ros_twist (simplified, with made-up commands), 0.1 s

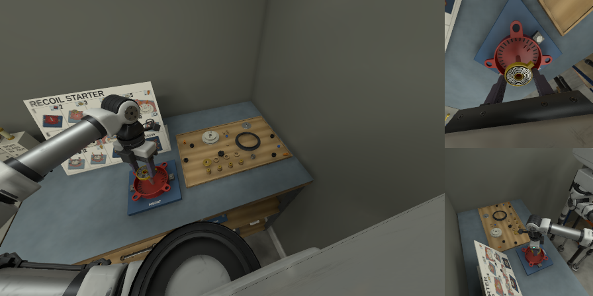R 600 135 113, -16 11 -98, -57 -82 0, 55. Base. Camera 243 -25 571, 61 -21 -76, -32 -95 0

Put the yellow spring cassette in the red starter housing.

twist: {linear: {x: -0.001, y: -0.004, z: -0.056}, angular: {x: 0.00, y: 0.00, z: 0.00}}
gripper: {position: 0.043}
cmd_vel: {linear: {x: 0.000, y: 0.000}, angular: {z: 0.00}}
